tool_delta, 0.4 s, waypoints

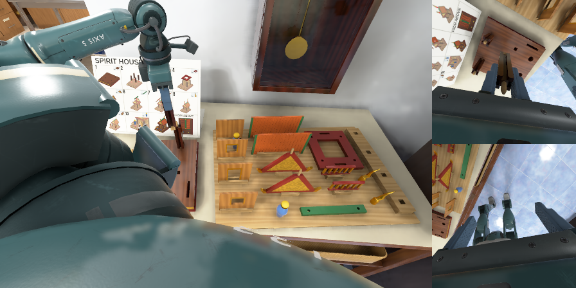R 375 176 29, 0 100 0, 66 0 -75, 110. L -132 343 454, 1 100 1, 23 1 -97, 24. Base. Head 49 49. Camera 630, 0 75 66, 100 0 0

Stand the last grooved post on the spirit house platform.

R500500500 L489553609500499522477 B500500500
